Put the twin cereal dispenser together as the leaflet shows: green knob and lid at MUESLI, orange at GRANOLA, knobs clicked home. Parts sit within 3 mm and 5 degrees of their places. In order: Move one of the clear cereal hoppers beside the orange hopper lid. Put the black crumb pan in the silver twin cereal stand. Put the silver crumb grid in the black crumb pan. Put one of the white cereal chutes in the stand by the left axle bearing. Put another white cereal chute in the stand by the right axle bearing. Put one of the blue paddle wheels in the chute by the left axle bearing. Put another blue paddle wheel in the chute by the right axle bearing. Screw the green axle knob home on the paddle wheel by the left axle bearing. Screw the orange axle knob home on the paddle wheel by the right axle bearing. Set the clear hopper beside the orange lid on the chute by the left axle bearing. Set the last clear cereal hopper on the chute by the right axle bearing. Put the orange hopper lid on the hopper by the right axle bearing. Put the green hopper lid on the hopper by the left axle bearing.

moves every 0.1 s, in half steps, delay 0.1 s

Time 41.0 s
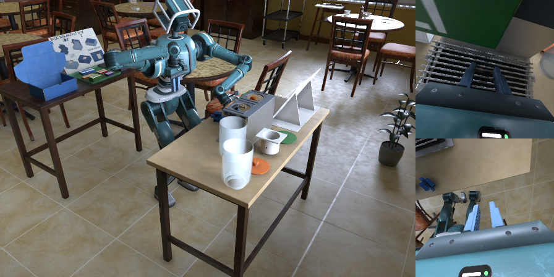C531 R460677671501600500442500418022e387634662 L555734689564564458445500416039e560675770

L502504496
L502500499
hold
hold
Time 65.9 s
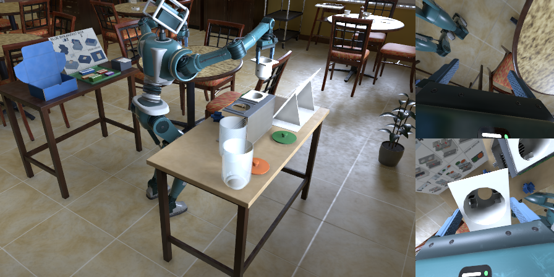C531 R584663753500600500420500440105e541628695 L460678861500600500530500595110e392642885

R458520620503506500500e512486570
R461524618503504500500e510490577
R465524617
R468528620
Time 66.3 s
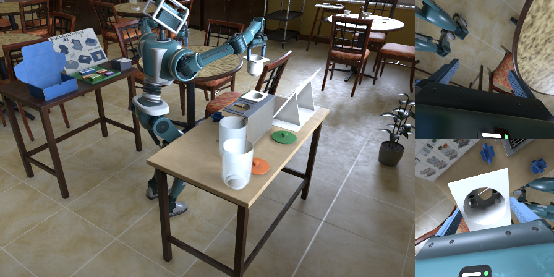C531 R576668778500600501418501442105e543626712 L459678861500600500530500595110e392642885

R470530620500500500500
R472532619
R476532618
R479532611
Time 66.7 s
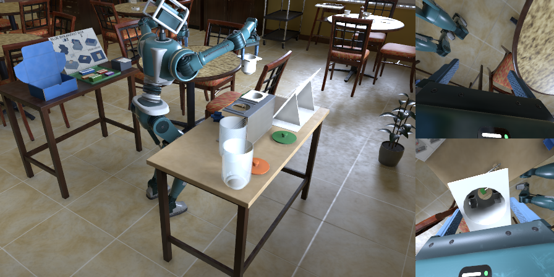C531 R570675803500600500418500442105e542629735 L460678861500600500530500595110e392642885

R485530591
R489524567502500499500
R496512534
R499502511
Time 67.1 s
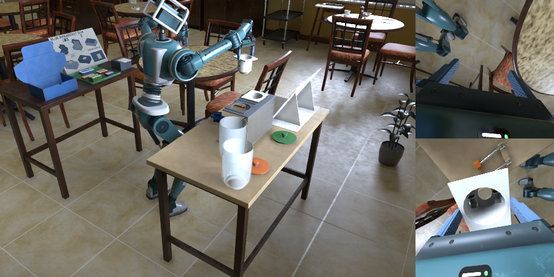C531 R567680818500600501418500442105e538633749 L460678861500600500530500595110e392642885

hold
R502500499
hold
hold
hold
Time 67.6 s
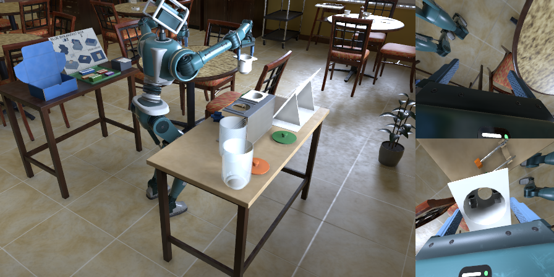C531 R567680818500600501418501442105e538633749 L460678861500600500530500595110e392642885

R502498499
hold
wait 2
R500494500e497490500 L500496500
R500484500e497480500 L500486500e500486500
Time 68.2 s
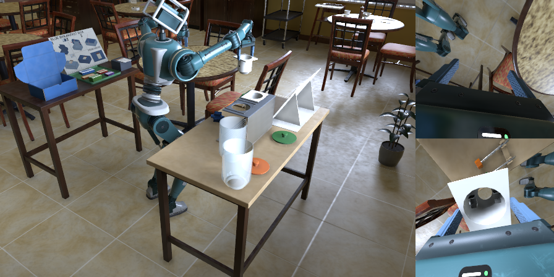C531 R567680818500600501418501442105e538632749 L460678861500600500530500595110e392642885

R500470500e499468498 L500472500e500470500
R499456498e500458500 L500458500e500458500
R499446498e498452501 L500446500e502454499
R500446500e497454502 L499446498e502454499
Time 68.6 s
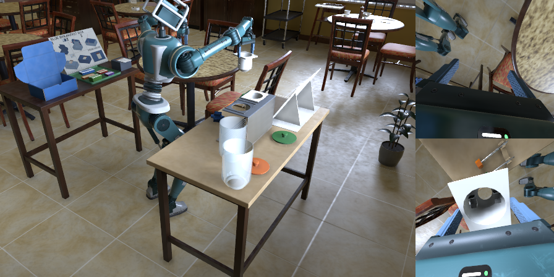C531 R567673818500600501418501442105e537624749 L460671861500600500530501595110e392634885

R500454500e498458501 L500454500e500458500
R500460500e500458500 L500460500e500460500
R500460500e502460499 L500462500e500460500
R500458500e500458500 L500460500e500460500
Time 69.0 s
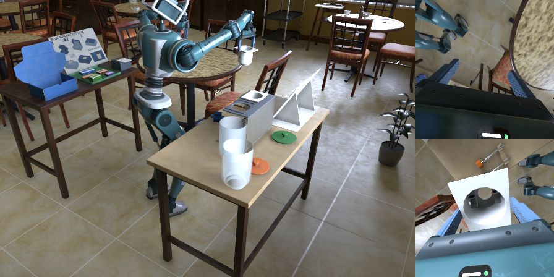C531 R567663818500600501418501442105e537615750 L460661861500600500530500595110e392625885

R500458500e500458500 L500460500e500460500
R500458500e500458500 L500460500e500458500
R500460500e502458499 L500462500e498458501
R500470500e503462498 L500470500e497462500
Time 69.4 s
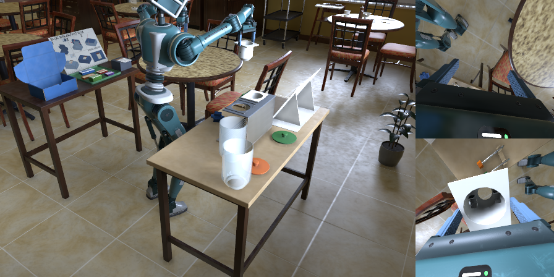C531 R567654818500600501418501442105e537606749 L460652861500600500530500595110e392617885

R500484500e503480498 L500484500
Re502494499
R500500500
hold
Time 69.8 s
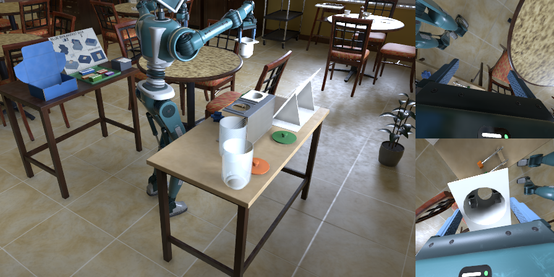C531 R568652818500600501418501442105e538604749 L460649861500600500530500595110e392614885

hold
B500500499
B500501494
B501502486
B502503477
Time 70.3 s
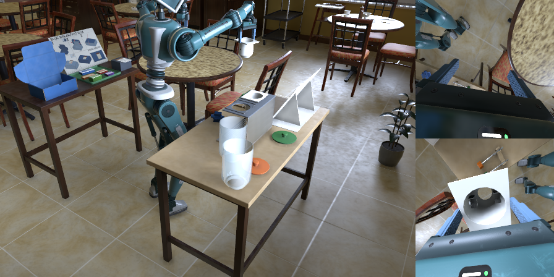C531 R568651817500600501418501443105e538604748 L461649861500600500531500595110e394614886

L500500500 B502503469
B503504461
B503505453
B504506446
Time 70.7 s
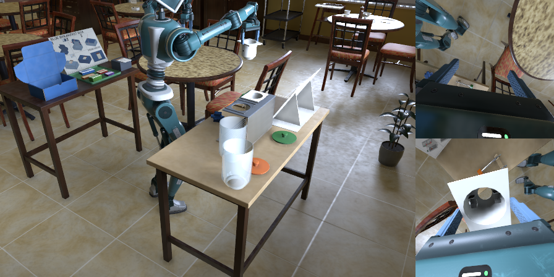C531 R573651805500600501412501452105e536604738 L471649859500600500540500592110e409614892

B504507440
B505508434
B505508429
B506508424
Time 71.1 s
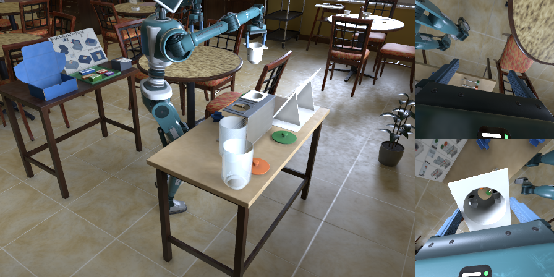C531 R580651782500600501405501468105e530604722 L489649854499600500556500583110e434614897

B506509420
B506509419
B506510416
B506510415
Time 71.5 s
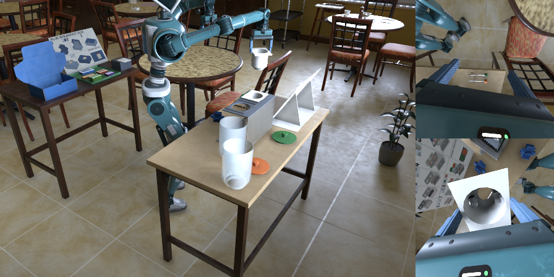C531 R581651750501600501400501492105e519604704 L510649842499600500574501567110e468614897

B506509415
B507509416
B507509416
B506509420
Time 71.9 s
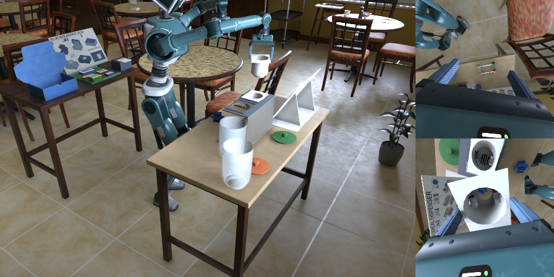C531 R575651718501600501401501517105e504604688 L529649824499600500588501547110e502614888

B505509423
B505508426
B505508431
B505507438
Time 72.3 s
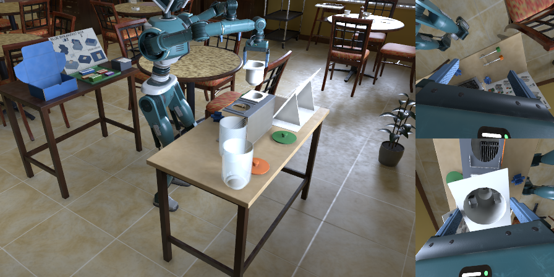C531 R563651691501600500408501538105e487604678 L541649805499600500597501526110e529614873

B504506444
B504505450
B503505456
B502504465
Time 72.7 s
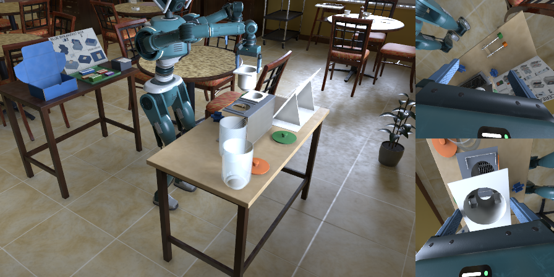C531 R550651673501600500415501553105e474604673 L548649789499600500600500510110e545614860

B502503473
B501502482
B501502490
hold
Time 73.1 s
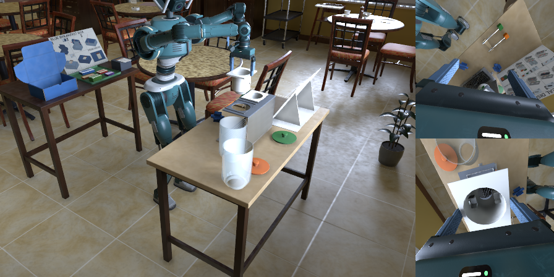C531 R544652666501600500419501559105e469604672 L550649782500600500600500503110e551614854

hold
hold
hold
R503520500
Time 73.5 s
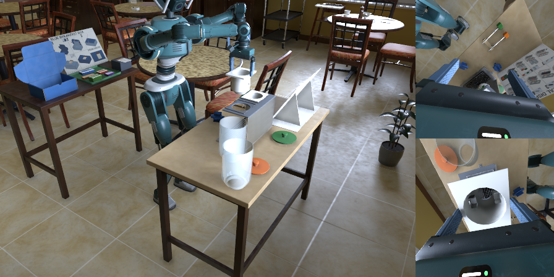C531 R544651666501600500419501559105e469604672 L550649782500600500600500502110e551614854

R508542501
R511564501500498500500
R511570501
R508564501500498500500
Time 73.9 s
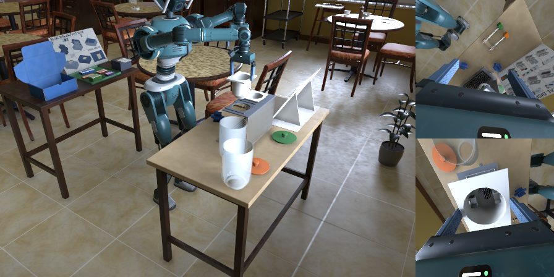C531 R546661666501600500419501558105e471609671 L550649782500600500600500502110e551614854

R504548502
R501526502
R500510500
R499502498
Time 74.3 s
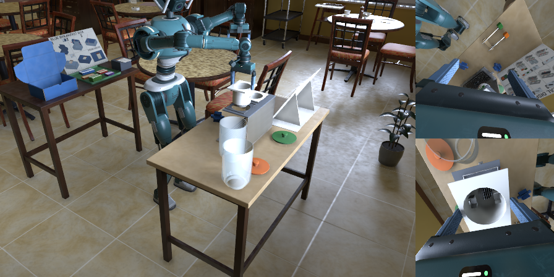C531 R547670667501600500418501558105e472613671 L550649782500600500600500502110e551614854

hold
hold
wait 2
R501498502
R502498503
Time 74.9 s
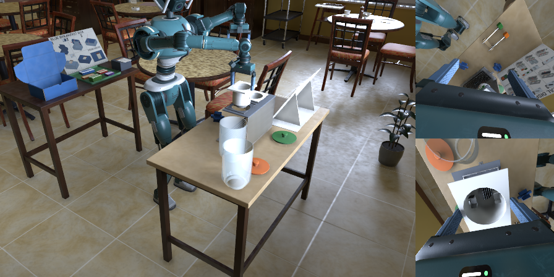C531 R547671666501600500418501558105e472613670 L550649782500600500600500502110e551614854

hold
hold
hold
R497514500500498503500
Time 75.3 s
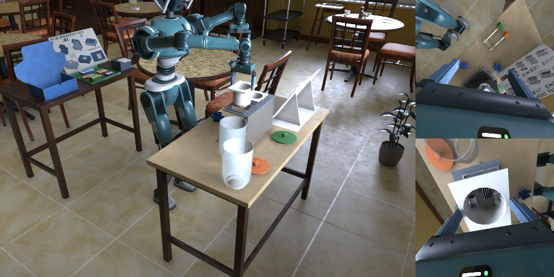C531 R547670667501600500418501558105e472613671 L550649782500600500600500502110e551614854

R497528500
R499542498
R499548498
R497552500
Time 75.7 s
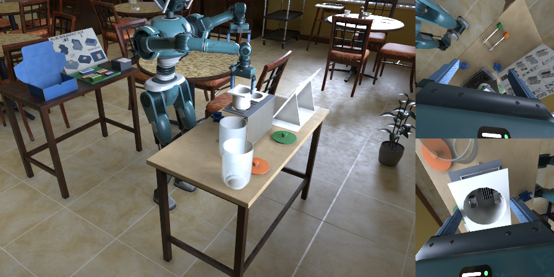C531 R546679667499600500418499557105e472617670 L550649782500600500600500502110e551614854

R500552500
R500554500
R500552500
R500548500
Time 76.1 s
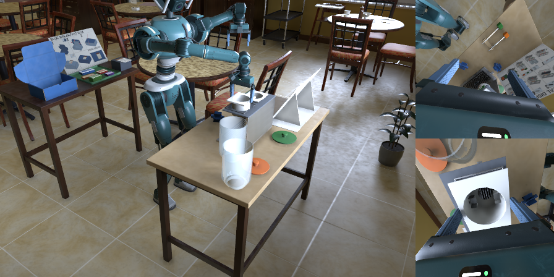C531 R546690666499600500418499557105e473623670 L550649782500600500600500502110e551614854

R500540500
R498530501
R498518501
R498510501
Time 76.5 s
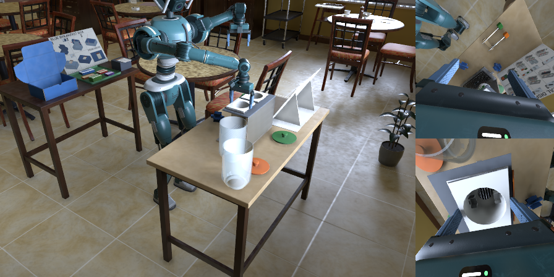C531 R546697666499600500418499557105e474626670 L550649782500600500600500502110e551614854

R498510501
hold
hold
R498504501
R498500501
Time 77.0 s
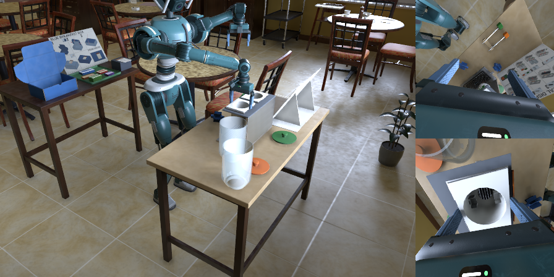C531 R546697667499600500418499557105e474626670 L550649782500600500600500502110e551614854

R500498500
R502498499
hold
hold
R502502499
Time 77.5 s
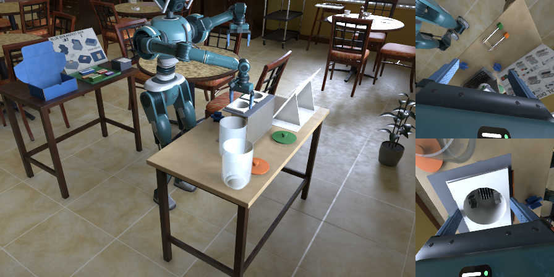C531 R546697666499600500418499557105e474626670 L550649782500600500600500502110e551614854

R500508500
R498510501498500501500
hold
hold
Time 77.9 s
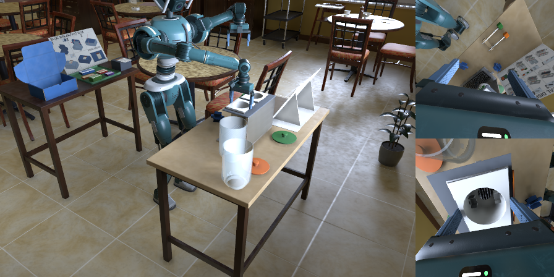C531 R546697666499600500418499557105e474626670 L550649782500600500600500502110e551614854

R498504501
R498500501
R500498500
R502498499497500500500
hold
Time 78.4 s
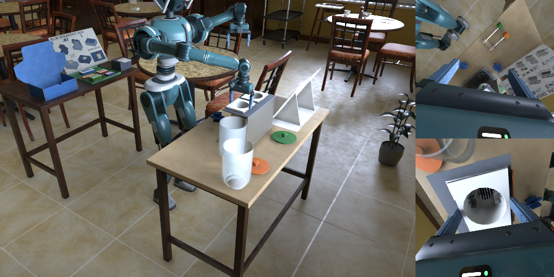C531 R546697667499600500418499557105e474626670 L550649782500600500600500502110e551614854

hold
R502504499
R502508499
R499510498
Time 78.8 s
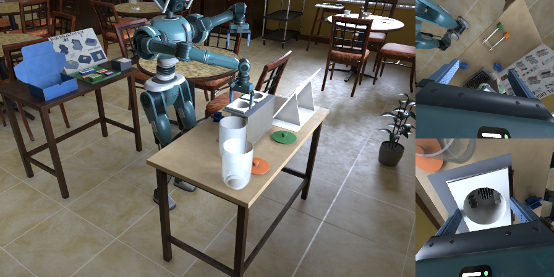C531 R546697666499600500418499557105e474626670 L550649782500600500600500502110e551614854

R497510500
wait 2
R497504500
R497500500
R500498500
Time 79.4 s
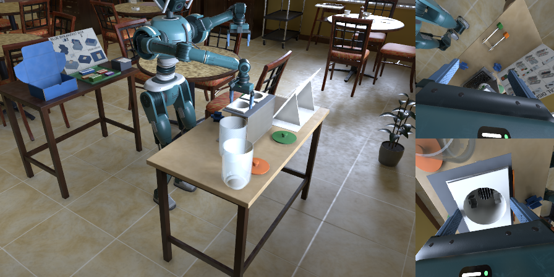C531 R546697666499600500418499557105e474626670 L550649782500600500600500502110e551614854

hold
R502498499
R502500499
R502504499
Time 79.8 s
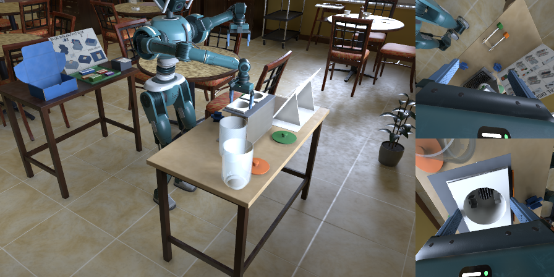C531 R546696666499600499418500557105e474626670 L550649782500600500600500502110e551614854

R500510500
R498508501
hold
R498502501
